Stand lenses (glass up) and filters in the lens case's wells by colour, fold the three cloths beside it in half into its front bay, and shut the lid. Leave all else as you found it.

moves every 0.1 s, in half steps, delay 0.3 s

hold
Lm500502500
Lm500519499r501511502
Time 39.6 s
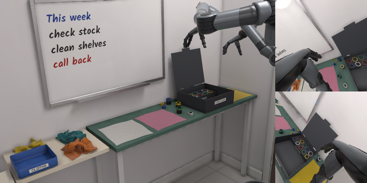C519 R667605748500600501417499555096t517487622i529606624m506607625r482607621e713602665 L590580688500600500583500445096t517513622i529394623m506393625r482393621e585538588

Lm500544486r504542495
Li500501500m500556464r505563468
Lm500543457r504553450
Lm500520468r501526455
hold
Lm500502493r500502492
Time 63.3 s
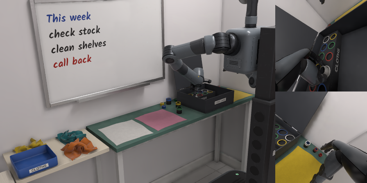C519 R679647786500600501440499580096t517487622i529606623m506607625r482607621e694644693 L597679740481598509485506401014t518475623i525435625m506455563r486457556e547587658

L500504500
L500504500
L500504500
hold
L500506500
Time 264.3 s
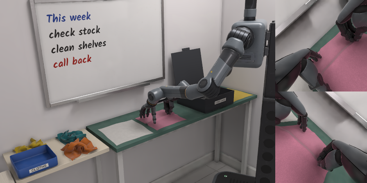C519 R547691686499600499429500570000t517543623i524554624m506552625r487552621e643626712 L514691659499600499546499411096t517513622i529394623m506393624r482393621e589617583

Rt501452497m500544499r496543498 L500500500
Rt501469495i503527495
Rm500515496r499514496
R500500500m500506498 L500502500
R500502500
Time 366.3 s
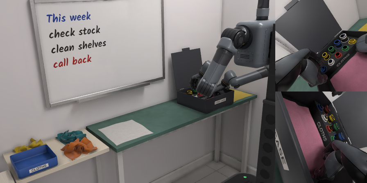C519 R647692746522595523413509549010t515515622i525542564m506541565r487537559e744621717 L601662720495600507547508412029t517476623i526431625m506431624r485430621e591624609

R506502490
R506502490
R506502490
R506502490t501500500
R508502490
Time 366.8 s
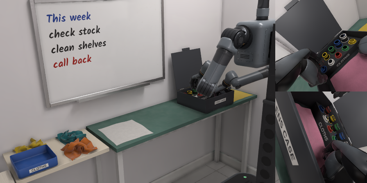C519 R648692743522595523413509549009t514516622i525542564m506541565r487537559e745621716 L601662720495600507547509412029t517476623i526431625m506431624r485430621e591624609

R508502490
R504502492
R502502496
hold
hold
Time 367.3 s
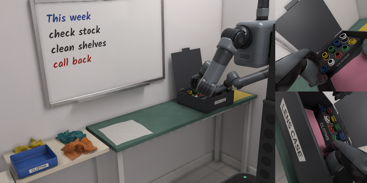C519 R650692741522595523413509549008t514517621i525542564m506541565r487537559e747620714 L601662720495600507547509412029t517476623i526431625m506431624r485430621e591624609

R500502498
R500504496496500498500
R502504494492500494500
R502504494490500494500
R500504494490500494500
R500504494490500492500t502500500
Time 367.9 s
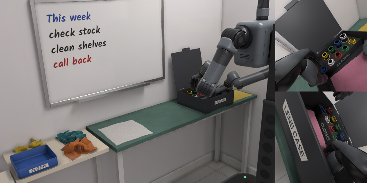C519 R650692740524595521414511549008t514517621i525542564m506541565r487537559e746621715 L601662720495600507547509412029t517476623i526431625m506431624r485430621e591624609

R502502494490500492500t502501500
R500502494492500496500
R500502494494500498500
R502500494
R502500494
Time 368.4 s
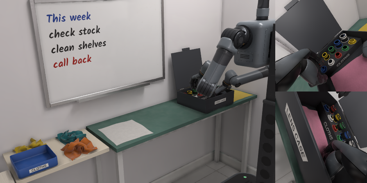C519 R651693738531594512415521548008t516517621i525542564m506541565r487537559e744621717 L601662720495600507547508412029t517476623i526431625m506431624r485430621e591624609

hold
R500500498
hold
hold
R498490500
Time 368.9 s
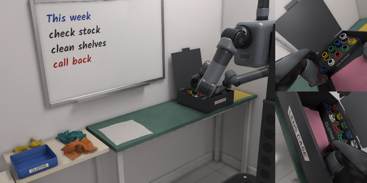C519 R651693737531594511415523547008t516517621i525542564m506541565r487537559e744621717 L601662720495600507547509412029t517476623i526431625m506431624r485430621e591624609

R494478502
R490464508500504502500
R486456513500506506500
R477450519499512514500
R473448523499516518500
R471446525499518520500
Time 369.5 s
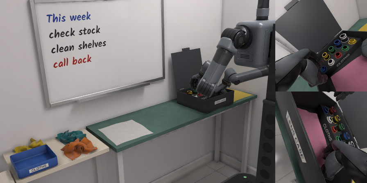C519 R649687738530595510415522549008t516517621i525542564m506541565r487537559e744620717 L601662720495600507547508412029t517476623i526431625m506431624r485430621e591624609

R469446523499518520500
R471446521497518520500
R473446519495518520500e496502502
R477450515495516518500
R484456511495512514500
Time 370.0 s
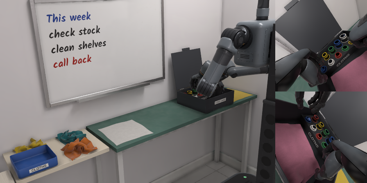C519 R641673743514599506421508561008t516517621i525542564m506541565r487537559e743621717 L601662720495600507547508412029t517476623i526431625m506431624r485430621e591624609

R488466506496508512500
R490476502498506508500
R494486502
hold
hold
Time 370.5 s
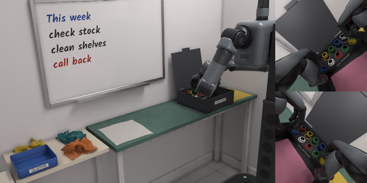C519 R636662746501600500428500569008t516517621i525542564m506541565r487537559e742622716 L601662720495600507547508412029t517476623i526431625m506431624r485430621e591624609

hold
B500500502
B500500507
B500500516
B500500526
L498500498 B500500534
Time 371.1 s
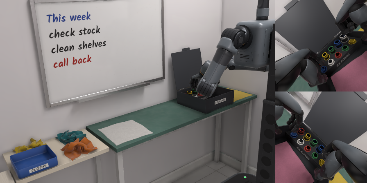C519 R635661746500600500428500570008t516517621i525542564m506541565r487537559e741622717 L601662720494600507547508412029t517476623i526431625m506431624r485430621e591624608

R498500498 B500500541
B500500548
B500500555
B500500561
B500500566
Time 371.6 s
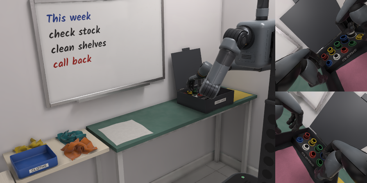C519 R621661739500600500420500560008t516517621i525542564m506541565r487537559e730622724 L590662708494600506558508419029t517476623i526431625m506431624r485430621e596624596

L498500498 B500500571
B500500576
R498500498 B500500579
B500500582
B500500583
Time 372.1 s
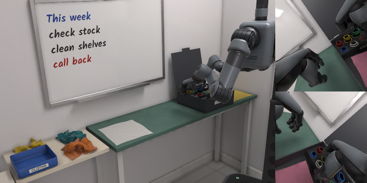C519 R600661723500600500409500540008t516517621i525542564m506541565r487537559e707622733 L577662686493600504575508434029t517476623i526431625m506431624r485430621e609624576

B500500584
B500500584
B500500584
B500500582
B501500579
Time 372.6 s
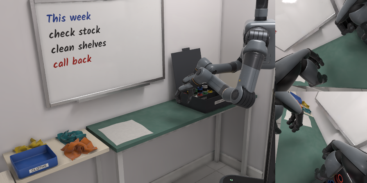C519 R578661694500600501401500511008t516517621i525542564m506541565r487537559e677622736 L567662652492600502591508460029t517476623i526431625m506431624r485430621e632624557

B501500575
B500500570
B500500565
R502498502 B500500559
B500500553
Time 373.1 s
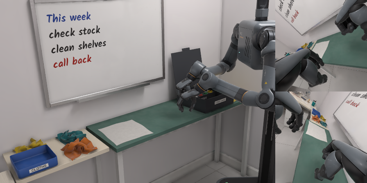C519 R566661661500600501402500481008t516517621i525542564m506541565r487537559e648622731 L568662618491600499599508488029t517476623i526431625m506431624r485430621e657624546

L500500502 B500500546
B500500539
B500500531
R500500502 B500500523
B500500514
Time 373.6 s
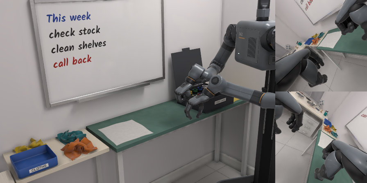C519 R563661637500600501408500462008t516517621i525542564m506541565r487537559e631622723 L575662595492600498599508509029t517476623i526431625m506431624r485430621e675624543

R500500502 L500500504 B500500506
B505500501
R500500502 B515500499
L496500498 B527500499
B538500500
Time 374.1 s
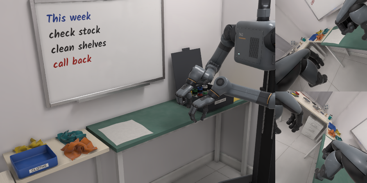C519 R564661630500600501410500456008t516517621i525542564m506541565r487537559e627622720 L577662589492600497599509515029t517476623i526431625m506431624r485430621e679624543

B548500500
B556500500
B562500500
B565500500
B566500500
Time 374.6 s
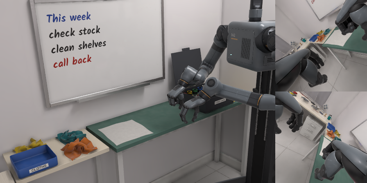C519 R546661625499600500410500456008t516517621i525542564m506541565r487537559e606622714 L559662584492600497599509515029t517476623i526431625m506431624r485430621e658624536

B565500500
B561500500
B556500500
B549500500
B540500500
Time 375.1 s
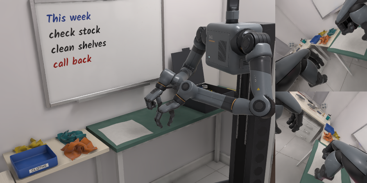C519 R512661615500600500410500456008t516517621i525542564m506541565r487537559e573622704 L525662573492600497599508515029t517476623i526431625m506431624r485430621e624624526

B529500500
B517500500
B506500499
B500500491
B499500478
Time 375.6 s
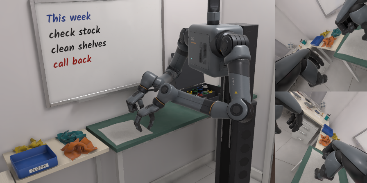C519 R490661608500600501410500456008t516517621i525542564m506541565r487537559e555622698 L503663567492600497599508515029t517476623i526431625m506431624r485430621e606624520

R502500502 L500500502 B500500463
B500500451
L496502504 B500500442
R500498504 B500500434
B500500428
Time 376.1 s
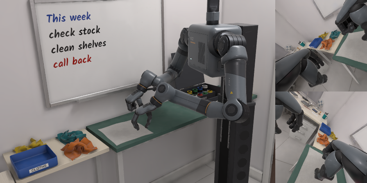C519 R491661619500600501406500465008t516517621i525542564m506541565r487537559e563622703 L500662577492600498600508505029t517476623i526431625m506431624r485430621e597624521

B500500424
B500500423
B500500425
B500500429
B500500435
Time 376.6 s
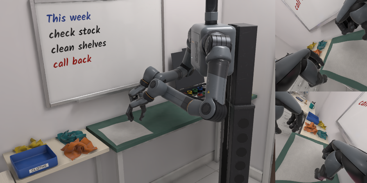C519 R495660648500600501401500488008t516517621i525542564m506541565r487537559e588622712 L494662604491600500598509481029t517476623i526431625m506431624r485430621e572625528

B500500444
R500500498 B500500454
B500500467
B500500480
R498500498 L500500496 B500500492
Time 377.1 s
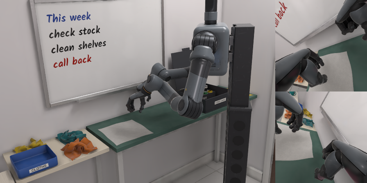C519 R507661676500600500401500514008t516517621i525542564m506541565r487537559e610622715 L495662634492600502590508457029t517476623i526431625m506431624r485430621e553625538

R498500496
hold
hold
hold
R500500500500502502500i500499502m500499503r500499503 L498500498t500501500i500499500m500498500r500499500
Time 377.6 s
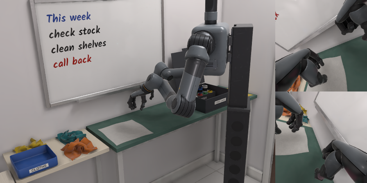C519 R509661679500600500402500518008t516517621i525542564m506541565r487537559e614622714 L496662638492600502588509454029t517476623i526431625m506431624r485430621e550624540

R502504502502506508500t501493502i499499530m500509540r500506538 L490500488t500506500i501493500m500493500r499493500
R504510500505512514500t501491502i501525556m500546560r497549561 L483500479t500512500i501488500m500488500r499488500
R500512490504514510500i502539554m500548551 L475504477500506498500t500515500i501485500m500485500r499487500
R493510478502516504500t500495501i503539532 L469508479498512498500r499489500
R487514468500518498500i502524508 L459514476498518498500
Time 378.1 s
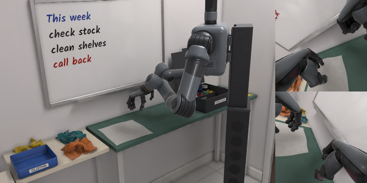C519 R509662679494600503403493523027t517511623i524548607m506559615r486555611e616623712 L493662635492600502588508453045t517484623i526422625m506422624r485422621e550624538

R483516461498520498500i501513501 L453516476498520498500r500497500
R482516457498522498500i501508500 L453516474498522498500
R484516455498522496500r500501500 L455514474500522498500
R486516455498522496500 L455514476500522498500
R484516455498522498500 L453516476498522498500
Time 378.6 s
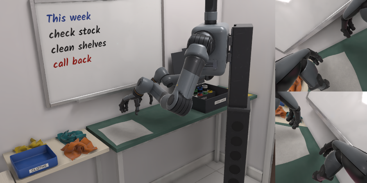C519 R506666671495600503408494539062t517507624i527585625m506586624r484586621e611629701 L483666629494600502580505440062t517493623i527414625m506414624r484414621e543617532

R482516455498522498500 L453516476498522498500
R482516455498522498500e460506457 L455516478498522498500
R482516453498522498500e455500468 L457516478498522498500
R482518453498522498500e449496476 L457518480498522498500
R482524453498522498500e445492482 L457524480498522498500
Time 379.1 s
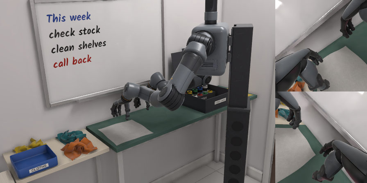C519 R501671657498600502420498559062t517507624i527586625m506586624r484586621e601632687 L469671622497600501564502423062t517493623i527414625m506414624r484414621e534608529

R482530455498520498500e451492474 L459530482498520498500
R483542461498518498500e465494465 L463540485498518498500
R487550470498516500500e475494463 L470550489500516500500
R493550480500510500500 L482550493500510500500
R496542490500506500500 L492544498500506500500
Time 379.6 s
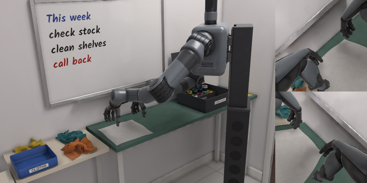C519 R496678647500600500431500573062t517507624i527586625m506586624r484586621e588631679 L459678618499600499549500413062t517493623i527414625m506414624r484414621e524600531

R498532496 L496532500
R500524500 L500524500
hold
R502504500 L502504500
L500500500
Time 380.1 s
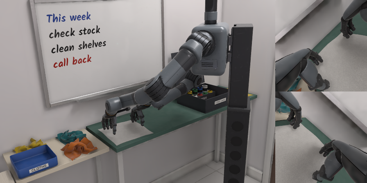C519 R495689644500600500436500576062t517507624i527586625m506586624r484586621e585630675 L457689617500600500544500410063t517493623i527414625m506414624r484414621e521602537

hold
R500502500 L500502500
R502510500500500502500 L500510500
R502516500 L498520498498500500500
R502514502500502502500 L498514500
hold
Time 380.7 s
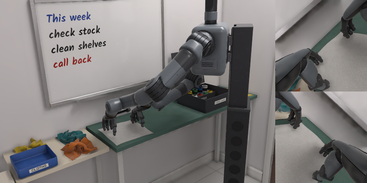C519 R495690644500600500435500576062t517507624i527586625m506586624r484586621e586630675 L457690617500600500544500410063t517493623i527414625m506414624r484414621e521603537

R500500500500500500500 L500500500
hold
hold
R500502500 L500502500
R500504500 L500504500
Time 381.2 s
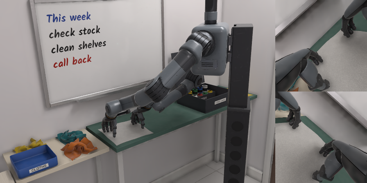C519 R495692644499600500436499577062t517507624i527586625m506586624r484586621e586630674 L456692616500600499544499410063t517493623i527414625m506414624r484414621e521603538

R500506500 L500506500
R500506500 L500506500
R502506500 L502506500
R502506500 L502506500
L500506500
R500506500 L500508500
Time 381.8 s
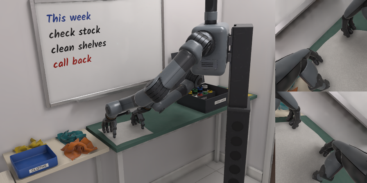C519 R495693644499600500436499577062t517507624i527586625m506586624r484586621e586630674 L456693616499600499544499410063t517493623i527414625m506414624r484414621e521604539

hold
Rt500499499 Lm500500501
Lt500499501i500499500
Rm500500501
Rt500503500i500497500m500497501r500497500 Lt500495501i500502500m500502501r500503500
Rt500506501i500495500m500495501r500495500 Lt500495500i500505500m500505500r500505500
Rm500495500 Lt500496500
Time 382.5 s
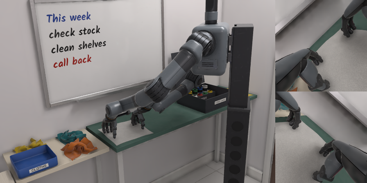C519 R495693644499600500436499577063t517507623i527586625m506586624r484586621e586630674 L456693617499600499544500410063t517493624i527414625m506415625r484414621e521604540

R500508500t500506500i500495500m500495500r500495500 L502506498i500505500m500505500r500505500
Rt500505500i500495500m500495500r500495500 Lt500501500i500505500m500501500r500505500
Ri500495500m500495500r500495500 L500508498i500505500r500505500
R502506502t501499500i500495500m500498500r500495500 Li500505500r500505500
Ri500495500m500499500r500495500 Li500505500m500499500r500505500
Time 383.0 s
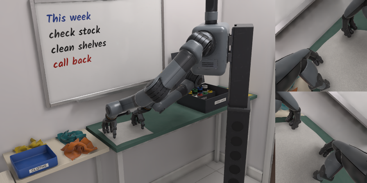C519 R495693644499600500436499577057t516509624i527580625m506584625r484581621e586630674 L456693617499600499544500410058t517492624i527420625m506417625r484419621e521604539

Ri500495500r500495500 Li500505500r500505500
Ri500495500r500495500 Li499506500r500506500
Ri500495500r500495500 Lr501506500
Ri500495500r500495500 Li500502500m500501500r500502500
Ri500495500r500495500 Lt501485499i499509498m500505499r500497500
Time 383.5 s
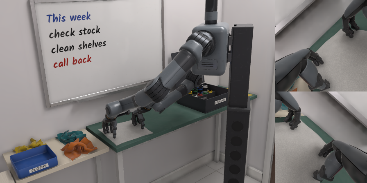C519 R495693644499600500436499577052t517509624i526573625m506584625r485573621e586630674 L456693617499600499544500410058t517494624i526423625m506417625r485427621e521604540

Ri499495500r500495500 Lt502470496i499517496m500509498
Ri499495500r500495500 Lt503459492i498523494m500512498
R500508500i499494500r500495500 L500506502t503459490i498519494m500512498r500503500
R500508502t500499500i499494500r500495500 Lt503471490i499515495m500513498r501509500
Ri499493500r500495500 L500502502t498515505i501490505m500498502r500503500
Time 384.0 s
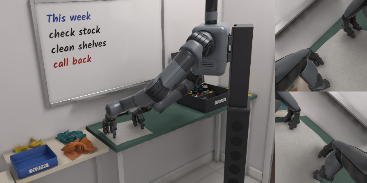C519 R495693644498600500436499577048t517510623i525565625m506584625r486565621e586630674 L456694616500600499544499410027t517475622i525439622m506425623r485427621e521604539

Rt501511499i500495498m500497499r500505500 L500504500t498514507i501492505m500500503r500505500
R500500498500500500500t502526497i499487495m500493499 L500500498t499511506i500495504m500500503r501506499
Rt503539491i498479491m500488498r500505500 Lt499502502i500499502
Rt503537489i498480492m500487498r500499500 Lt500498501i500502501m500504500r501506500
Rt502525490i499485494m500488497r501494500 Lt500496500i500504500m500505500r500505500
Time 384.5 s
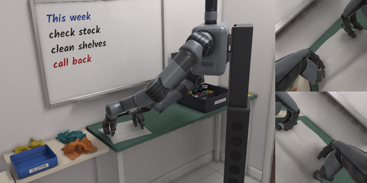C519 R495693644498600500436498577041t517513623i525561625m506582624r486562621e586630674 L456694617499600499544500410013t517466622i525442623m506432624r486434621e521604540

Ri499486495m500491498r501493500 Lt500496500i500504500m500505500r500505500
Rt503518493i499483494m500493499r501493500 Lt500495500i499506500m500505500r500505500
Rt504519492i498481493m500494500r501493500 Lt500495500m500505500r500505500
Rt505521491i498480491m500494500r501494500 Lt500495500i499507499m500505500r500505500
Rt506523490m500494500r501494500 Lt500495500i499508498m500505500r500505500
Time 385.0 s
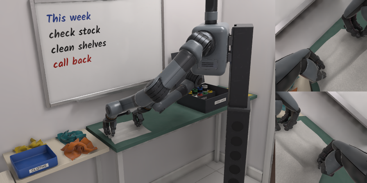C519 R495693644498600500436498577000t516541619i524548622m506565621r486560621e586630674 L456693617499600499544500410009t517465624i524443625m506438625r487443621e521604540

Rt506523489m500495499r500495500 Lt500493500i500503499m500505500r500505500
Rt507524489i498481490m500495499r500495500 Lt500494500m500505500r500504500
Rm500496499 Lt500492499m500506500
Lt500494499m500507500
Lt500490497i500504499m500503498
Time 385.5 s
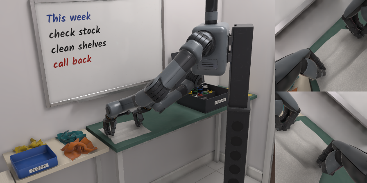C519 R495693644498600500436498577000t513545619i523545623m506556621r487551621e586630674 L456693617499600499544500410000t517461625i524448625m506444625r487450621e521604539

Rm500495498 Lt502478491i499513495m500506496
R500500500 Lt505465483i498521491m500509494
Lt506462479i498525488m500511494
Rt508520490 Lt507464480
Ri499486492
